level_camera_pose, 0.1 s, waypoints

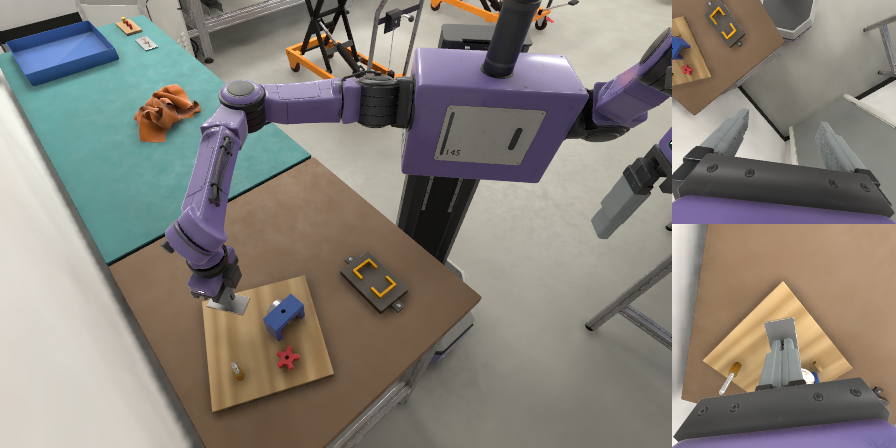R -221 692 368, 0 100 0, 24 1 97, 4. L 355 326 262, 0 100 0, 100 0 -10, 94. Base. Camera 787, 0 78 63, 100 -1 0
R445673342500600500524501597004 L589582316500600500600500490094 B500500500

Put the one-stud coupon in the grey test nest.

R474669351500600500546500589000
